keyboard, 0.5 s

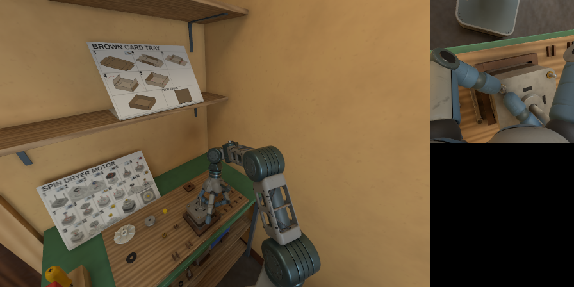R -12 631 475, -7 91 -40, -99 0 16, 12, tips 0 -16 128, 124 0 138, 0 15 128, -124 0 138. Base. Camera 730, 0 50 87, 100 0 0

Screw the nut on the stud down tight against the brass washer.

> x11 thumb 0 5 0 middle 0 -5 0
